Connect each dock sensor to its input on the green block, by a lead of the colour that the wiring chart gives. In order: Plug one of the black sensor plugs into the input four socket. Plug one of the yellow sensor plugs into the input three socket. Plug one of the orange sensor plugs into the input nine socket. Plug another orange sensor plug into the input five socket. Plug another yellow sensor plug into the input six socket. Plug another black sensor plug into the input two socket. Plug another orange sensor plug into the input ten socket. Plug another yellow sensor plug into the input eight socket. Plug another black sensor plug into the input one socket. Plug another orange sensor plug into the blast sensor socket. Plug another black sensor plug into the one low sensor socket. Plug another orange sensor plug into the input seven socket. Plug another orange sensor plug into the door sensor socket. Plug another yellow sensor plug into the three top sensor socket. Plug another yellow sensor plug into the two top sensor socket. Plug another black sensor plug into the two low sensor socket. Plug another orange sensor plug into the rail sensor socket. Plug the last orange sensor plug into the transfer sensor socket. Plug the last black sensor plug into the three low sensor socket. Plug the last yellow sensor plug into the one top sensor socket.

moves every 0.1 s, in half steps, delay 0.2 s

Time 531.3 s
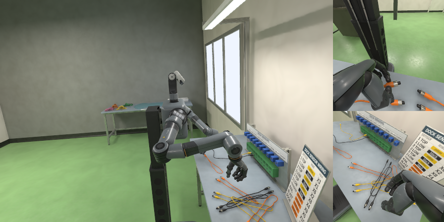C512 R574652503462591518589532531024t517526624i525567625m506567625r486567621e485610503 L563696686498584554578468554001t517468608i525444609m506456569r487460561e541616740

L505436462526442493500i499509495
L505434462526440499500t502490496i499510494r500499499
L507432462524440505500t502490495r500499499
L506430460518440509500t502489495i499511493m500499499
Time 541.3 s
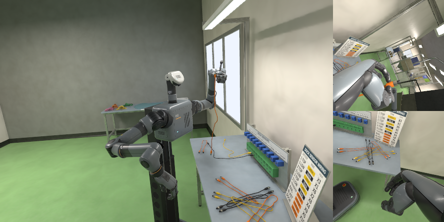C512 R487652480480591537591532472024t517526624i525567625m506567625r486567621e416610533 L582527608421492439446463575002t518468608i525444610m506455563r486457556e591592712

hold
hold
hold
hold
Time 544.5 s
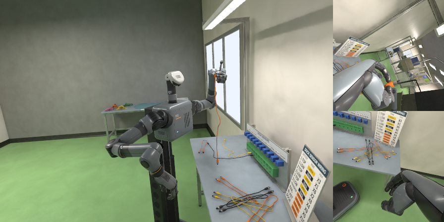C512 R487652480480591537591532472024t517526624i525567625m506567625r486567621e416610533 L582527608421492439446463575002t518468608i525444610m506455563r486457556e591592712

hold
hold
hold
hold
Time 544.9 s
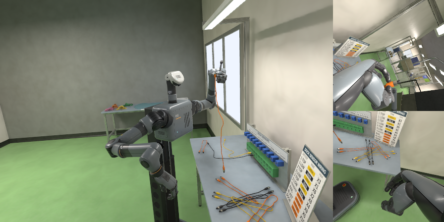C512 R487652480480591537591532472024t517526624i525567625m506567625r486567621e416610533 L582527608421492439446463575002t518468608i525444610m506455563r486457556e591592712

hold
hold
hold
hold
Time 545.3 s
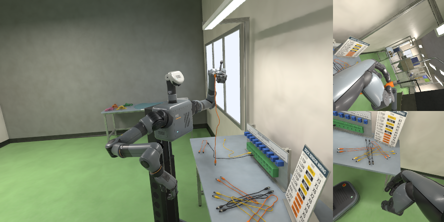C512 R487652480480591537591532472024t517526624i525567625m506567625r486567621e416610533 L582527608421492439446463575002t518468608i525444610m506455563r486457556e591592712

hold
hold
hold
hold
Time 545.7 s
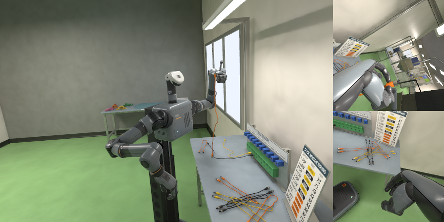C512 R487652480480591537591532472024t517526624i525567625m506567625r486567621e416610533 L582527608421492439446463575002t518468608i525444610m506455563r486457556e591592712

hold
hold
hold
hold
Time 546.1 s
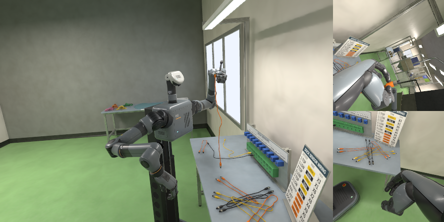C512 R487652480480591537591532472024t517526624i525567625m506567625r486567621e416610533 L582527608421492439446463575002t518468608i525444610m506455563r486457556e591592712

hold
hold
hold
L502500509
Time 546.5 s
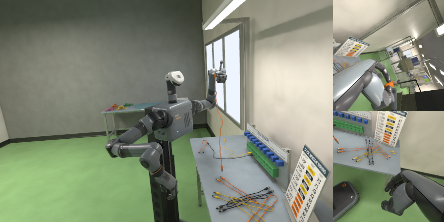C512 R487652480480591537591532472024t517526624i525567625m506567625r486567621e416610533 L582527608421492439446463575002t518468608i525444610m506455563r486457556e591592712

L503502520500498500500
L506502533498496501500
L508502542497494500500
L511504552497492500500
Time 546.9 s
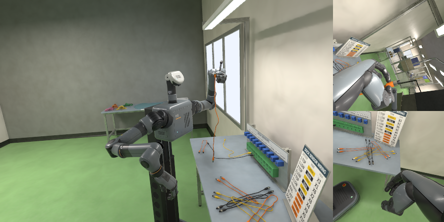C512 R487652480480591537591532472024t517526624i525567625m506567625r486567621e416610533 L582527611422492438445463575002t518468608i525444610m506455563r486457556e590594712

L512504562497490502500t502493498i499508495
L514504576497488502500
L518504583495484504500t502492497i499509494e473548504
L521506596495480507500t503490496i499510493e465548505
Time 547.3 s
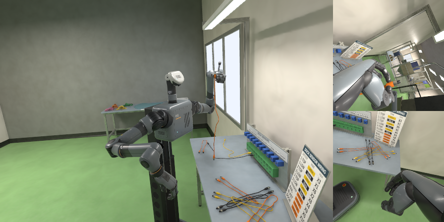C512 R487652480480591537591532472024t517526624i525567625m506567625r486567621e416610533 L585528623426489433440464572002t518468608i525444610m506455563r486457556e587603712

L522506608493478508500t503489495i499511492e466548502
L524506619492474509500t503488495i499512492e464546500
L527508627489470512500t503487494i499513491e462542500
L529508633486468514500e460538501
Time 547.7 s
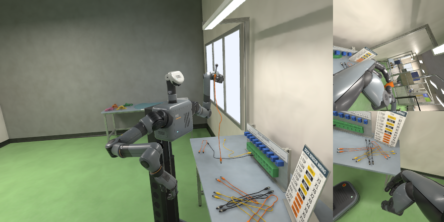C512 R487652480480591537591532472024t517526624i525567625m506567625r486567621e416610533 L590529645439482423431464563002t518468608i525444609m506455563r486457556e580614712

L528508634483468514500
L526508635478470515500
L527508632474470513500
L526508625473472511500
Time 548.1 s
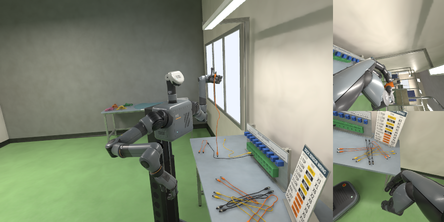C512 R487652480480591537591532472024t517526624i525567625m506567625r486567621e416610533 L597530673462467413421463549002t518468608i525444609m506455563r486457556e572623713

L523508615475474510500
L520508602476478509500
L520506592478480507500
L517504582479482506500
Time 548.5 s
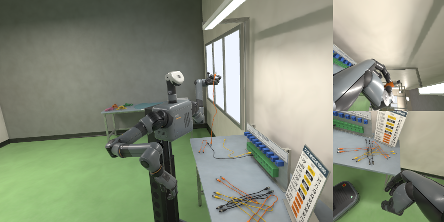C512 R487652480480591537591532472024t517526624i525567625m506567625r486567621e416610533 L603532700484448416415464539002t518468608i525444609m506455563r486457556e566627712

L513504571484486505500
L511504558485488504500
L509502547487490503500t503488495i499512492
L506502533491492502500t503492496i499509494
